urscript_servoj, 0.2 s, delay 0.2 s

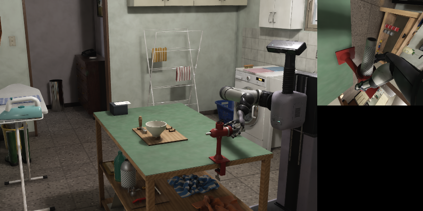R joints 102 15 93 95 62 70 153, 553 108 152, 77 -31 -55, 8 91 -40, 73, tips 12 -3 105, 20 82 106, 6 82 106, -9 34 54. Torso joints 633. Base. Camera 1716 1601 784, -43 -86 -26, -89 45 -1
servoj([1.7847, 0.2614, 1.6228, 1.6513, 1.0828, 1.2201, 2.6684])
rq_move(25)
set_thumb([0.012, -0.003, 0.105])
set_index([0.020, 0.082, 0.106])
set_middle([0.006, 0.082, 0.106])
set_ring([-0.009, 0.034, 0.054])
set_torso([0.633])
set_base([0.000, 0.000, 0.0000])

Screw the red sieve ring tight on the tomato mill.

servoj([1.8364, 0.2477, 1.6631, 1.5784, 1.1932, 1.2895, 2.6017])
set_thumb([0.012, -0.004, 0.105])
set_middle([0.005, 0.083, 0.106])
set_ring([-0.009, 0.034, 0.055])
set_base([0.000, 0.000, 0.0001])
